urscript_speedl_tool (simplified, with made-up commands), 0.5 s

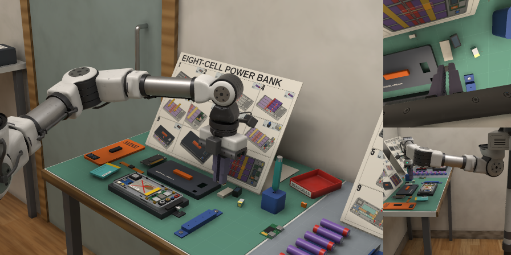R 88 561 1052, -1 100 -1, 74 0 -67, 8. Base. Camera 1466, 1 38 92, 100 -3 0

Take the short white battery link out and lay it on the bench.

speedl(in_tool([0.009, 0.009, 0.023, -0.01, 0.00, 0.00]), a=5)
rq_move(255)
set_base([0.000, 0.000, 0.000])
